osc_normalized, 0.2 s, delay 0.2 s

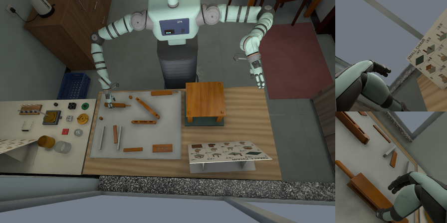R 466 -510 833, 0 0 -100, 100 -8 0, 47, tips 13 10 104, 18 69 105, 4 69 105. L 519 440 1163, 38 25 -89, -89 -16 -43, 81, tips 13 11 103, 17 -89 104, 3 -89 105. Base. Camera 1016 74 2007, -37 -12 -92, -2 99 -12

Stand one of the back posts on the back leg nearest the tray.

[-0.005, -0.001, -0.054, 0.001, -0.010, 0.001, -0.17, 0.000, 0.000, 0.000, 0.000, 0.000, 0.000, 0.000, 0.000, 0.000, 0.000, 0.000, 0.000, 0.000, 0.000, 0.000, -1.00, 0.000, 0.000, 0.000, 0.000, 0.000, 0.000, 0.000, 0.000, 0.000, 0.000, 0.000, 0.000]
